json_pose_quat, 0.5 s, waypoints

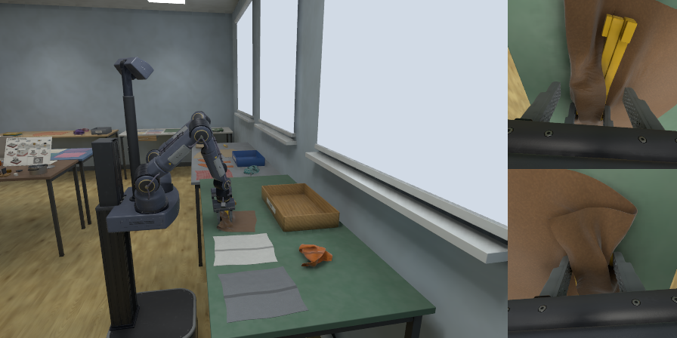R 419 -117 20, 5 15 -99, -100 -1 -5, 51. L 415 -36 54, 5 -29 -95, 100 1 5, 79. Base. Camera 312 -1622 688, 17 95 -25, 99 -17 0
{"right": {"position": [0.419, -0.117, 0.020], "rotation": [0.073, -0.711, 0.699, 0.035], "gripper": 0.051}, "left": {"position": [0.415, -0.036, 0.054], "rotation": [0.122, 0.696, 0.702, -0.089], "gripper": 0.079}, "base": [0.000, 0.000, 0.000]}

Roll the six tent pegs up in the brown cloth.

{"right": {"gripper": 0.047}, "left": {"position": [0.414, -0.036, 0.041], "rotation": [0.124, 0.697, 0.701, -0.089], "gripper": 0.074}}
